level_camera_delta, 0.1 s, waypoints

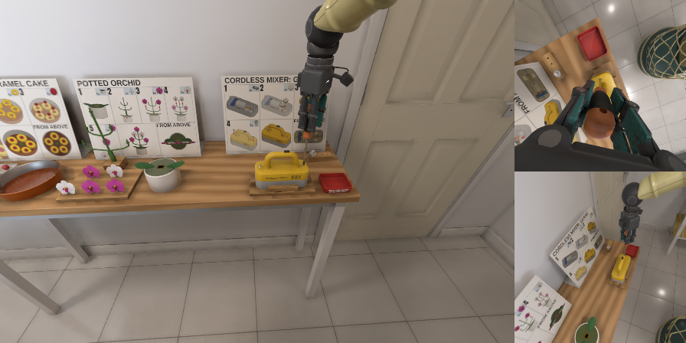R 155 278 597, 1 100 1, -61 1 -79, 30. Camera 514, 0 61 79, 100 0 0

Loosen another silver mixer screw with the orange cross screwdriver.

R501503503500417501491
